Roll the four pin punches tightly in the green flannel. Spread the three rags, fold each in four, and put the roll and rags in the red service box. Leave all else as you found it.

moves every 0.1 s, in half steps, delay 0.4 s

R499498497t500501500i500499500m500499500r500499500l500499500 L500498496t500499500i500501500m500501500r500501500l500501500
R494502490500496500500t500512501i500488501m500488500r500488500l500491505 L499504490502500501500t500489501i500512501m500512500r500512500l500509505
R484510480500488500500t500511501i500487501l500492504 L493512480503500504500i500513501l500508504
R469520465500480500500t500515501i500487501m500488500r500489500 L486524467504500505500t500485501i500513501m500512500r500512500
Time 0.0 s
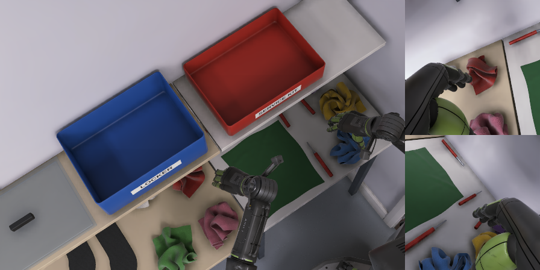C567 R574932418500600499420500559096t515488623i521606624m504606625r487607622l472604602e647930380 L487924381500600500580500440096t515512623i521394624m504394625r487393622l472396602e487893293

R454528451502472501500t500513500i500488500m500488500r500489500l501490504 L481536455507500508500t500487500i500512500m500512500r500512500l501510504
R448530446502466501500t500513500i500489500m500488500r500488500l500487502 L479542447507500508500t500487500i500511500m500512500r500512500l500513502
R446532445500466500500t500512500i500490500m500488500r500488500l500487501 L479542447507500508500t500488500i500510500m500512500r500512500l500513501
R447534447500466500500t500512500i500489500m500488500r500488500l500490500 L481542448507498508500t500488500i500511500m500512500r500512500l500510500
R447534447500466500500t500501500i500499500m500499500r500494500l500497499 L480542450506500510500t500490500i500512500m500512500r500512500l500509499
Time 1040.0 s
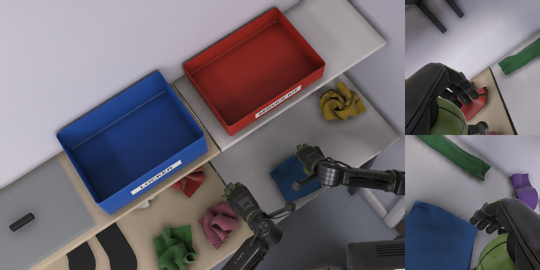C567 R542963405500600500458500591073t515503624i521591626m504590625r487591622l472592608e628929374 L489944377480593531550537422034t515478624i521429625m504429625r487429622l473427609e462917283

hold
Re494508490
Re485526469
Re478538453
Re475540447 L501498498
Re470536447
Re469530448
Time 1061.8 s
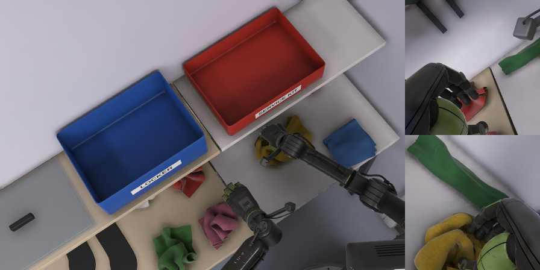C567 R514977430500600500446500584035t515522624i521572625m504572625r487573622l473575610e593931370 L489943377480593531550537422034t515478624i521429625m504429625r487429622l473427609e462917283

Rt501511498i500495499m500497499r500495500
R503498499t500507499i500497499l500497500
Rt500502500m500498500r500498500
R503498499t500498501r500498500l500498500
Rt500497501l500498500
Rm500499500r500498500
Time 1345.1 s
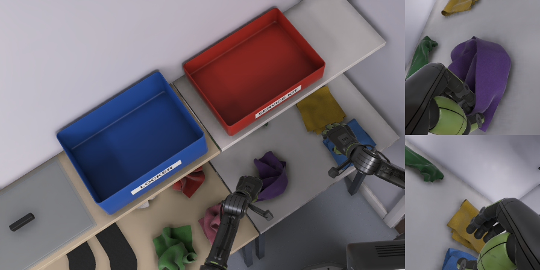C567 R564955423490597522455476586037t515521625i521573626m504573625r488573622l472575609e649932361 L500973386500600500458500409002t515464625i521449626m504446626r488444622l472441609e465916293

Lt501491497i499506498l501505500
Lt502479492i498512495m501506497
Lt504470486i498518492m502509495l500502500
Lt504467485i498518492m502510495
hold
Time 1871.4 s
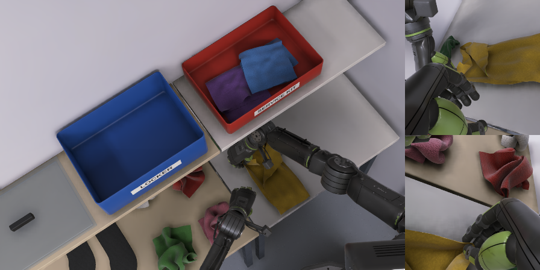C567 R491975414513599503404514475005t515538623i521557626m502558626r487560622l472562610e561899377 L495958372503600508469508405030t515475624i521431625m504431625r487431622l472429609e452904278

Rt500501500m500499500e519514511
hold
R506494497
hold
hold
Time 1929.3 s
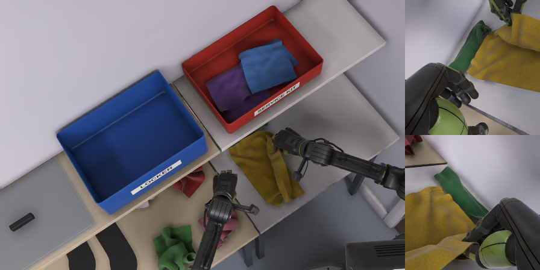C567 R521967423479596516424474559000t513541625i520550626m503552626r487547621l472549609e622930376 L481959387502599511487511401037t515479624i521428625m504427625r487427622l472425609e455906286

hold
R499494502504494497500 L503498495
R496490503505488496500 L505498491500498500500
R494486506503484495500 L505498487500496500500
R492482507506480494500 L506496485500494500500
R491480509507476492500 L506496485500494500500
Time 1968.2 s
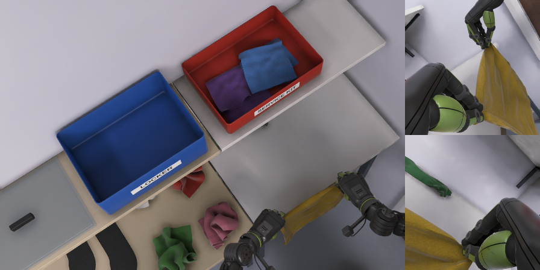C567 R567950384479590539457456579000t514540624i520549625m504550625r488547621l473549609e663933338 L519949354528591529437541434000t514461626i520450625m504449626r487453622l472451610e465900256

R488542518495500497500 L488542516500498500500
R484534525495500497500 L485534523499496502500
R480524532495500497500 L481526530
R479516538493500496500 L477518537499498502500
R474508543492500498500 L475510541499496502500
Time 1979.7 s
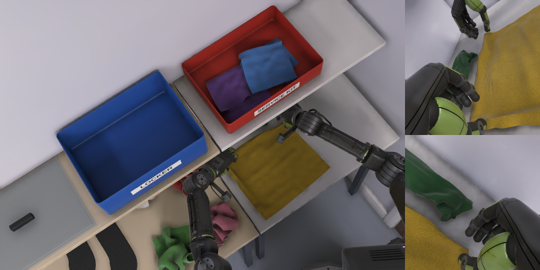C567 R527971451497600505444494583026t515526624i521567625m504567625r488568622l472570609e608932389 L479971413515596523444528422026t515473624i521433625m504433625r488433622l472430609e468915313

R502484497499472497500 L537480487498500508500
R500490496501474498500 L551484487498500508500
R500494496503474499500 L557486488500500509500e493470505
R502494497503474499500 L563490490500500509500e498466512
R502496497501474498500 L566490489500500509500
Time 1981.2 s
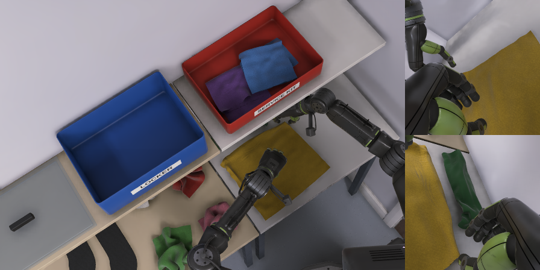C567 R528964449497600505403496522026t515526624i521567625m504567625r488568622l472570609e610923394 L517960405494598521440513421026t515473624i521433625m504433625r488433622l472430609e463898316

R502506497504478497500 L561514509499502506500
R502506497503478499500 L560512511
R502506497503478499500 L561514509498502503500
R502506497504478497500 L560514511497502505500
R503506495504478497500 L562514512499502506500e558528523
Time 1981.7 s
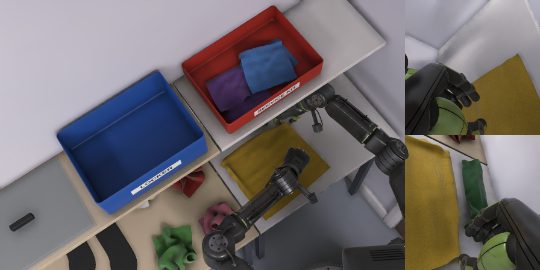C567 R528966449497600507400497497026t515526624i521567625m504567625r488568622l472570609e606921395 L537961406486597520438507422026t515473624i521433625m504433625r488433622l472430609e473899325

R503506495504480497500 L560512511500502504500e559546517
R502504497503484499500 L547510506e548546509
R502502497501488498500 L532508504499500502500e538532505
L515502502e521520500
R498498495500498500500 Le509508500
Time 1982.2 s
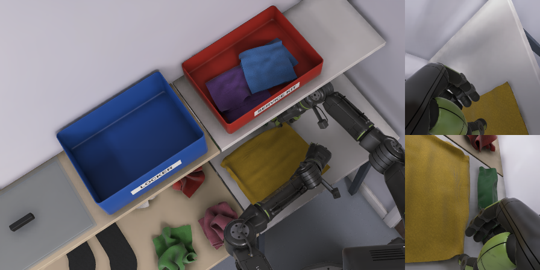C567 R529968449497600509403499476026t515526624i521567625m504567625r488568622l472570609e601918396 L554966410482597518436503423026t515473624i521433625m504433625r488433622l472430609e488903334

hold
R499496497
hold
hold
hold
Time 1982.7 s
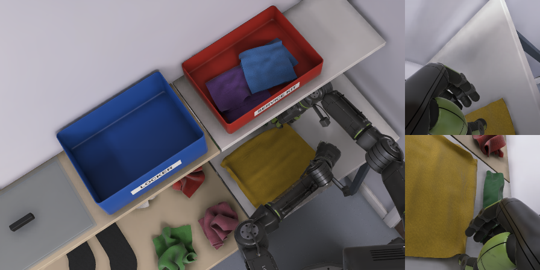C567 R529969449497599510405500469026t515526624i521567625m504567625r488568622l472570609e598916396 L560967412481597517436501423026t515473624i521433625m504433625r488433622l472430609e496911335

hold
hold
L497496496
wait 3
R499502497 L499504497
R501508498 L499512497
R498514499 L497518496497500501500
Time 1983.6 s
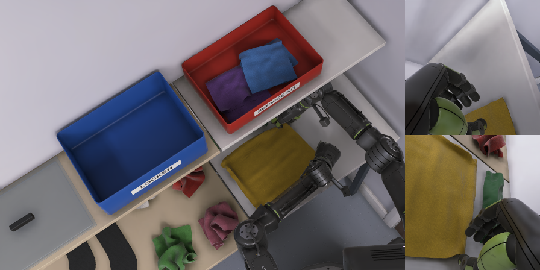C567 R529969449497599510405500469026t515526624i521567625m504567625r488568622l472570609e598916396 L559967411481597518436502423026t515473624i521433625m504433625r488433622l472430609e496911335

R499520502498500499500 L498522495e509522496
R497520501 L498524495498500499500e509530491
R499520497 L497526496e509528491
R499516497 L498518499500500500500e509516496
R500514496 L500514496e506512497
hold
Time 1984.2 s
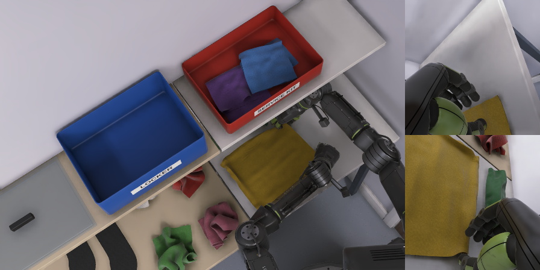C567 R529973450497600509405500469026t515526624i521567625m504567625r488568622l472570609e595915396 L559971411481597516436500423026t515473624i521433625m504433625r488433622l472430609e497913334

L499500497
hold
hold
hold
hold
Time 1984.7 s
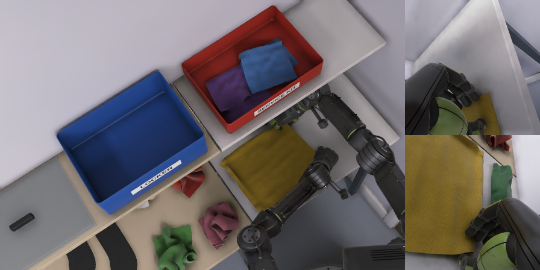C567 R529977450497600509405500469026t515526624i521567625m504567625r488568622l472570609e591915395 L559976411481597516436500423026t515473624i521433625m504433625r488433622l472430609e498918332

hold
R501498494
hold
R503496495
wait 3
R500498496 L499500497
R500500496 L499502497
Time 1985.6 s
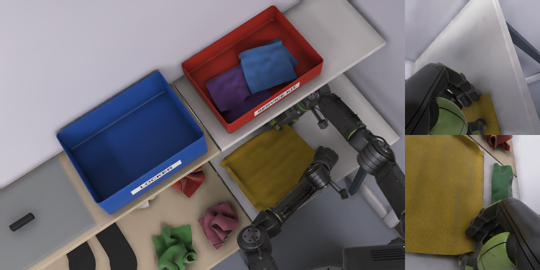C567 R529978450497600509405500469026t515526624i521567625m504567625r488568622l472570609e592915395 L559977411481597516436500423026t515473624i521433625m504433625r488433622l472430609e498918332

R500500496 L499502497
R500502496 L498502499
R500502496 L498502499
R498502495 L497504498
R500504496 Li500500501
R500504496 Li500499501
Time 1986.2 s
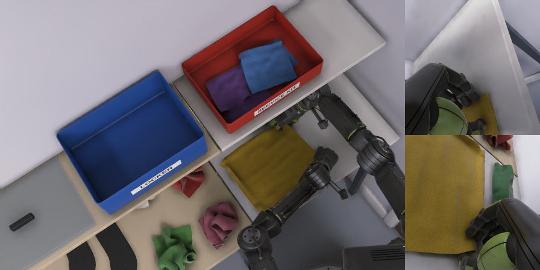C567 R529978450497600509405500469026t515526624i521567625m504567625r488568622l472570609e591915395 L559977411481597516436500423026t515473624i521433625m504433625r488433622l472430609e498918332

R502504497i500502501 L497504498
hold
hold
R502506497i500503501
hold
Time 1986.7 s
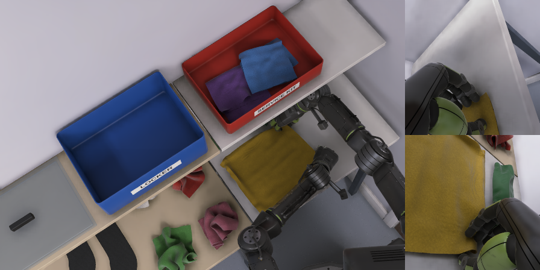C567 R529979450497600509405500469025t515526624i521566625m504567625r488568622l472570609e590914394 L559977411482597516436501423025t515473624i521433625m504433625r488433622l472430609e499919332

Ri500504501 Li501498501
hold
Ri500505501
Li500497501
Rt500505500i500497500m500496500r500495500l500495500 Lt500495500i500505500m500504500r500505500l500505500
R502504497
Ri500496500m500496500r500495500l500494500 L497504496t500495500i500506500m500504500r500505500l500505500
Rt500504500i500496500m500496500r500495500l500494500 Lt500496500i500506500m500504500r500505500l500505500
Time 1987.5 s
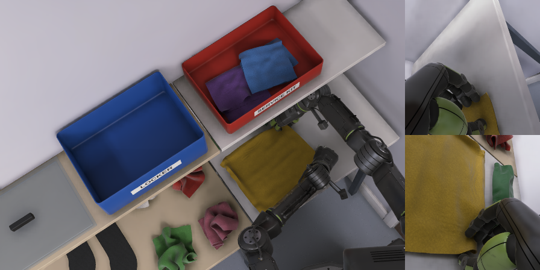C567 R529979450496600509405499469026t515526624i521566625m504567625r488568622l472570609e589914394 L559977411482597516436501423025t515473624i521434625m504433625r488433622l472430609e499919332

Rt500504500m500496500r500495500l500494500 Lt500496500i500506500m500504500r500505500l500505500
Ri500497500m500496500r500495500l501494500 Lt500496500i500506500m500504500r500505500l500505500
Rt500504500i500496500m500496500r500494500l501494500 Lt500496500i500506500m500504500r500505500l501505500
Rt500504500m500496500r500494500l500494500 Lt500496500i500506500m500504500r500505500l501505500
Rt500504500i500497500m500495500r500494500l500494500 Lt500496500i500506499m500505500r500505500l500505500
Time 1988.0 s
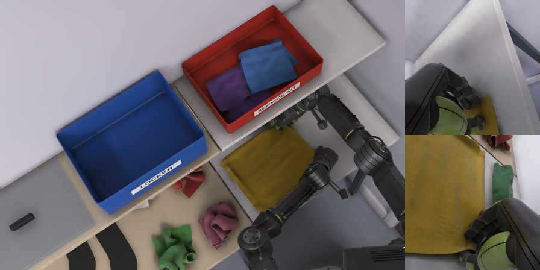C567 R528979450496600509405499469016t515531624i521562625m504563625r488562622l472563610e589914394 L559977411482597516436501423014t515468624i521440626m504438625r488439622l472436609e499919332

R505506496t500505500i500497500m500495500r500494500l500494500 Lt500495500i500507498m500505500r500505500l500505500
Rt500505500i500497500m500495500r500494500l500495500 Lt500495500m500505500r500505500l500505500
Rt500506500i500496501m500495500 Lt500494500m500505500r500505500l500505500
R505504496t499507499i500496500m500494499 Lt500493499m500505500
Rt499508499i500494500m500494499 L497504498t500492499m500505500
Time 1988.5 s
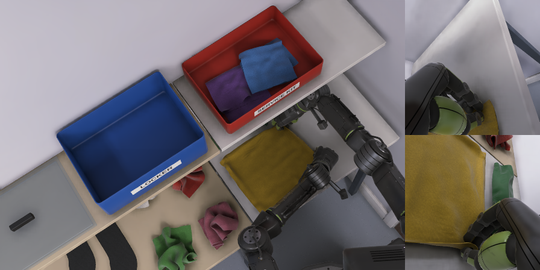C567 R529979450496600509405499469005t515537625i521557625m504556625r487552622l472553610e589914394 L559977411481597516436501423000t515462625i521449625m504445625r487447622l472445609e499918332

Ri500493499m500494499 Lt501491497m500501499
Rt501510497i500494498m501497498 Lt503479492i499509497m501504498
Rt502523491i499488495m501493496 Lt504469485i498515493m501506495
Rt503534485i498482492m502490494 Lt505468485i498517493m501508496
Rt504535484i498480492 L499504497
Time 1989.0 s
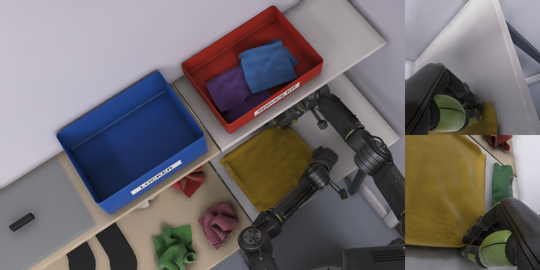C567 R529979450496600509405499469000t515539626i521554626m503551626r487547622l472549610e589914394 L559977411481597516436500423000t514460626i521450625m504452626r487453622l472451609e499918332

Ri497481492
Ri494484492m500488494
Rt503534484i496483492 Lt506471486
R502504497
hold
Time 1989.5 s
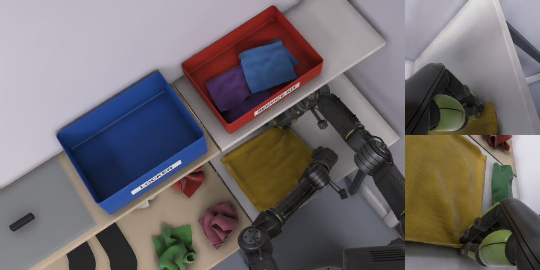C567 R529979450496600509405499469000t517541626i525551626m505551627r487547622l472549610e589914395 L559977411481597516436500423000t513455624i522452625m504451625r487453622l472451609e499918332

Rm497489494
hold
hold
Ri499481491
hold
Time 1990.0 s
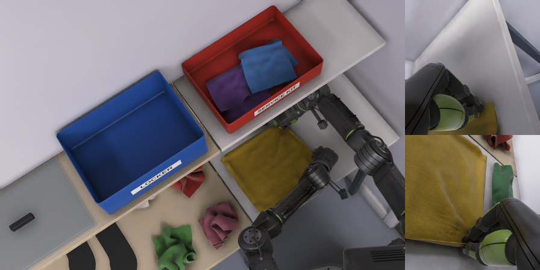C567 R529978450497600509405500469000t515542625i521553626m508551627r487547622l472549610e589914394 L559977411481597516436500423000t513455624i521452625m504451625r487453622l472451609e499918332

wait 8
R502498497501500498500 L498498495
R502492497 L498490495
R500482496503498499500 L499480493503502499500
R499472493505498498500 L499472490
R499468490505498498500 L498470487503502499500
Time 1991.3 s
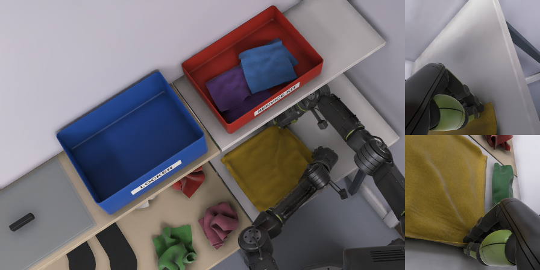C567 R529979450497600509405500469000t513543625i519554626m503550626r487547622l472549610e589914394 L559977411481597516436500423000t513455624i521451625m504451625r487453622l472451609e499918332

R500468491504498500500 L499470490504502500500
R499474493504500500500 L499476493t502503500i500499500m500499500r500496500l500497500
R498482495 L498484495501500498500i500498500m500498500l500496500
L499490497501500498500t501503500
Lt501498499i500501500m500499500
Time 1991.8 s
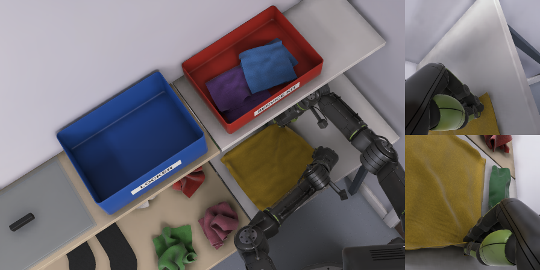C567 R529974450498599512406502467000t513543625i519554626m503550626r487547622l472549610e595916395 L559973410482597517435502424000t513454624i521451625m504451625r487453622l472451609e496917332

Lt501496498i500503499m500501499
Lt501495498i500503499
Lt501496499m500501500
Lt501496499m500501500
R499496497
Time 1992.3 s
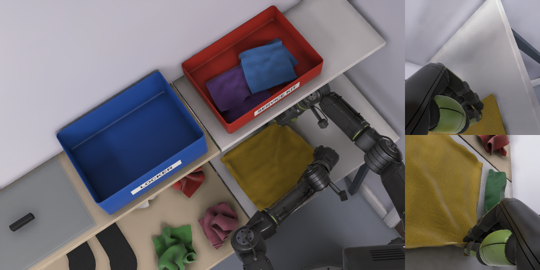C567 R528970449498599513406502467000t513543625i519554626m503550626r487547622l472549610e597917396 L559969409482597519435503424000t514458624i521448626m504449625r487449622l472447609e494916332

R498496499
hold
hold
hold
hold
hold
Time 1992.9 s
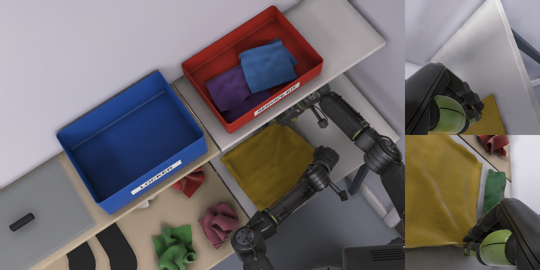C567 R528970449498599513406502467000t513543625i519554626m503550626r487547622l472549610e597916396 L559969409482597519435503424000t514457624i522449626m503449625r487449622l472447609e494916332

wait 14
Lt501497498
hold
hold
L498502499t501500500i500499500m500498500r500497500l500498500
L495506504499502497500t500510501i502489502m500491501r500491500l498490501
L495510509500502496500t500519501i501487501m499484501r500487500l500485501
L495510509501502494500t500519501i500481501m501483500r500484500l501484500
L497510505i499487499r500488500l502492499
L497510501t501505500i499493499l501494499
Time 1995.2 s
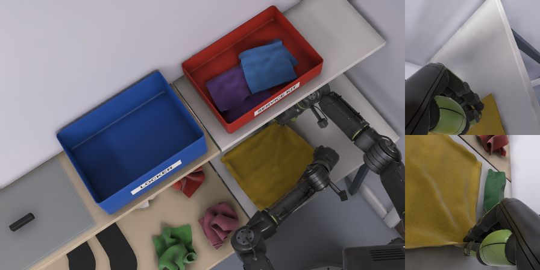C567 R528970449498599513406502467000t513543625i519554626m503550626r487547622l472549610e597916396 L559969409482597519435503424000t514457623i522449626m503450625r487449622l472447609e494916332

L497510501500502500500m500498500
L496510503499502497500
L499510502t501500500i499501500
L498508499
L499504497t500499500
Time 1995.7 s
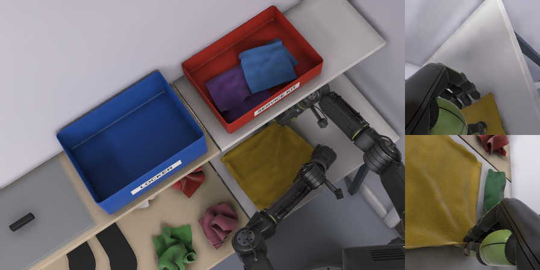C567 R528970449498599513406502467000t513543625i519554626m503550626r487547622l472549610e597916396 L558973412486597519434505425033t514477624i522429626m504431625r487430622l473430609e495918331

L499502497
L499502497
hold
hold
hold
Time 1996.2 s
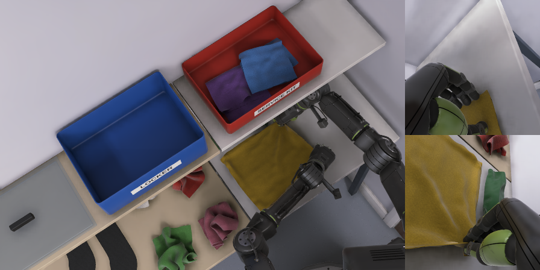C567 R528970449498599513406502467000t513543625i519554626m503550626r487547622l472549610e597916396 L557976413487597519433506426033t515477624i521430626m504430625r487429622l473427609e495919331

L499498497
L499500497
L498502499
L498504499
L499504497
L499504497
hold
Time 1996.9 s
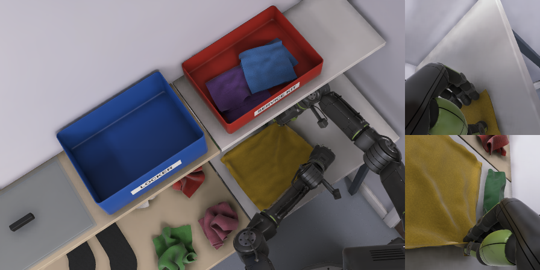C567 R528970449498599513406502467000t513543625i519554626m503550626r487547622l472549610e597916396 L557977413487597519433506426032t515477624i521430626m504430625r487429622l473427609e496920331

Lt501500500
hold
hold
hold
Lt501496501i500507500m500505500r500505500l500505500
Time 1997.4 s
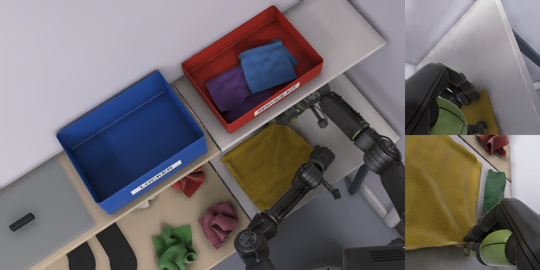C567 R528970449498599514406502467000t513543625i519554626m503550626r487547622l472549610e597916396 L557977413487597519433506426032t514477624i521430626m504430625r487429622l473427609e496920331

hold
Lt501495500i500507499m500505500r500505500l500505500
Lt501493500i500507500m500505500r500505500l500505500
L499504497t501492500i500506500m500505500r500505500l500505500
L499502497i500505500m500505500r500505500l500505500
Lt501492499i500507499m500506499r500505500l500505500
Lt501492499i500506500m500506500r500505500l500505500
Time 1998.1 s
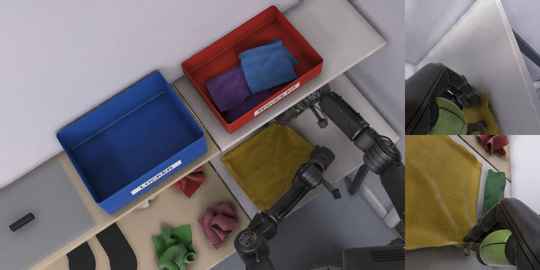C567 R528970449498599514406502467000t513543625i519554626m503550626r487547622l472549610e597916396 L557977413487597519433506426025t514476625i521437626m504435625r487434622l472432609e496920331

Lt501492499i500506500m500505500r500505500l500505500
L499502497i500506499m500505500r500506500l500505500
Lt500495500i500506499m500505500r500506500l500505500
L498504495t500495500i500505499m500506500r500506500l500505500
Lt500493500m500506500r500506500l500505500
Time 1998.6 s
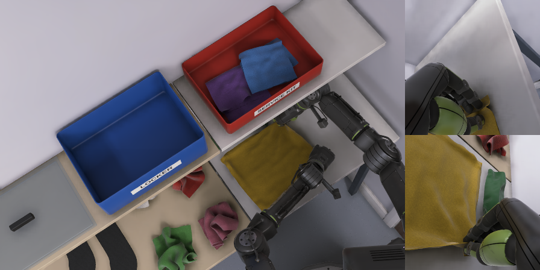C567 R528970449498599513406502467000t513543625i519554626m503550626r487547622l472549610e597916396 L557977413487597519433506426007t514467625i521446626m504443625r487442622l472440609e496920331

Lt501495499i499503499m500503499l500505500
Lt502482494i499510496m501507496
L497506496t504471487i498516493m501510494
Lt505465484i498519491m501512494
L497504496
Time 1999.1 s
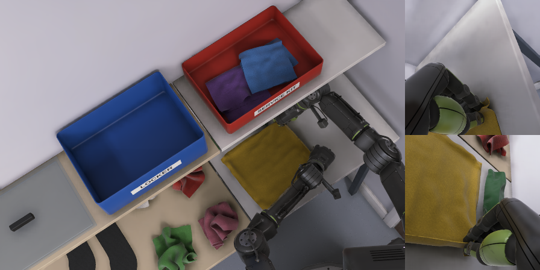C567 R528970449498599513406502467000t513543625i519554626m503550626r487547622l472549610e597916396 L557977413488597519433506426000t514463626i521450626m504448627r487450622l472447609e496920331

hold
L499504497503500499500
hold
L497504496501500498500
L497502496502500497500
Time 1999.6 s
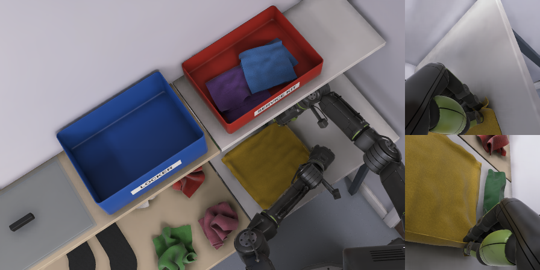C567 R528970449498599513406502467000t513543625i519554626m503550626r487547622l472549610e597916396 L557977413488597519433506426000t514462625i521449626m502449626r487453622l472451609e496920331

L497504496504500497500
L497504496504500497500
L497504496504500497500
L499504497504500497500
L499504497505500496500
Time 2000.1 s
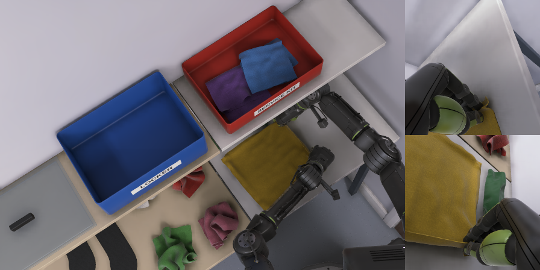C567 R528970449498599513406502467000t513543625i519554626m503550626r487547622l472549610e597916396 L557977413489597521433509426000t514462625i521449626m502449626r487453622l472451609e495921330

hold
L497504496
hold
hold
hold
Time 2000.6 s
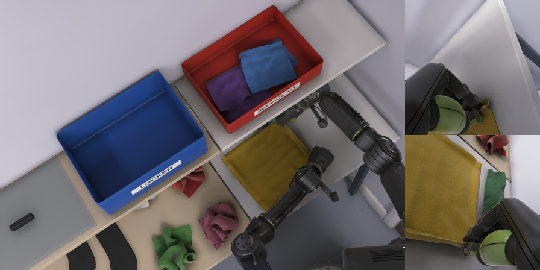C567 R528970449498599513406502467000t513543625i519554626m503550626r487547622l472549610e597916396 L557977413492597525433514427000t514461625i521448626m502451626r487453622l472451609e494922329

hold
L497504496
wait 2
L498498495500498500500
L497492494
L498484492501498503500
L500474491t504475489i499517493m502506497
L500472491501500503500t502483494i499513495m502503498
L499472493501500503500
L499478493m501504498
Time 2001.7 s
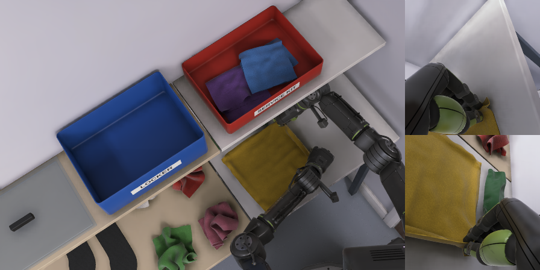C567 R528970449498599513406502467000t513543625i519554626m503550626r487547622l472549610e597916396 L557976413491597525434513426000t514461625i521448626m502452625r487453622l472451609e493922328

L501484494502498501500
hold
hold
hold
hold
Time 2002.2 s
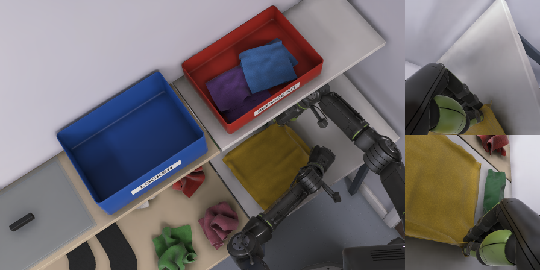C567 R528970449498599513406502467000t513543625i519554626m503550626r487547622l472549610e597916396 L557970411489596526434512426000t515460625i520448626m504451626r487453622l472451609e491920328

R495490493504498500500t506532484i500479491 L495490493
R490484490506498501500t506533484 L489482487500502500500
R485476485508498502500m502489494 L483474481501502503500
R478470481510498503500 L479468477501502503500
R475468479511498501500 L475466475502502501500
R474470481511498501500 L476468473502504501500
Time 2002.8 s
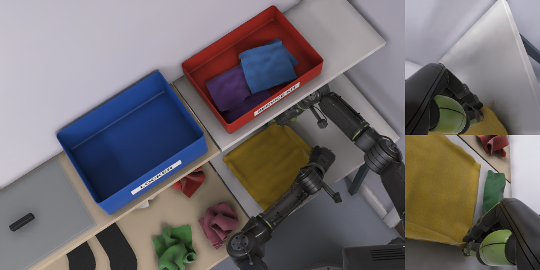C567 R528970449498599515406503467000t513543625i520554626m503550626r487547622l472549610e597917396 L557969411489596526435512425000t515460625i520448626m504452626r487453622l472451609e491920328

R471472479511498501500 L474474472
R469476478509498500500 L472478473502502501500
R465480476509498500500 L470480472502502501500t503481492i499515494m501504497
R464482475511496501500 L468482471502502501500t504478491i499517493m501505497e464486478
R464482475511496501500 L467484468502502501500t504475489i499518492m501506496e464486475
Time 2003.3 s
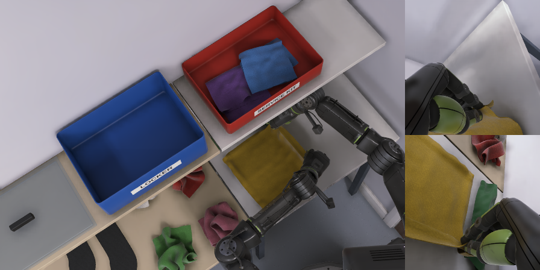C567 R521962445495597524406504465000t513546624i523552626m501550626r487547622l472549610e600919395 L550961405488595528432512427000t514459625i520448626m504452625r487453622l472451609e482917325

R463482477509498500500 L467484468502502501500t505472487i499520491m501507496e465488473
R463484477509498500500 L469486469t505470485i499522490
R463486477509498500500 L469488469501502498500t505469484i497522490m501508495
R462492479507498499500 L470494467
R462496479 L470500467500504500500t505469484m500509495
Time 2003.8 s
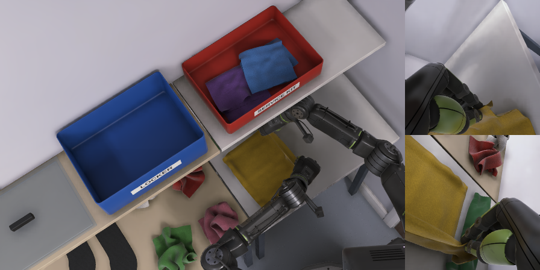C567 R512958438494595532407507463000t513546624i523552626m501550626r487547622l472549610e598919395 L541956398487594530431513429000t514459624i521447626m504452625r487453622l472451609e472914319

R462502479504500497500 L470506467
R462506481502500497500 L468510466499504497500
R463508479 L468512466
R463508479501500498500 L470510467499502497500
R470504483 L479508472
